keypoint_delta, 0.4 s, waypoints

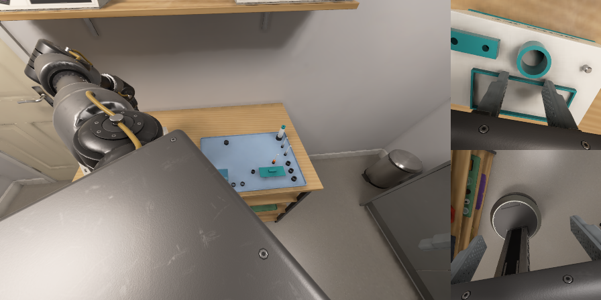R 408 343 -11, 0 100 0, 62 0 -78, 110. L -439 657 590, 0 100 2, -99 0 -12, 44. Base. Head 52 54. Camera 754, 0 81 59, 100 0 0

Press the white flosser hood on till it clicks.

R497498504500501500500500500 L500492492502500496502500496 B500500500 E500500
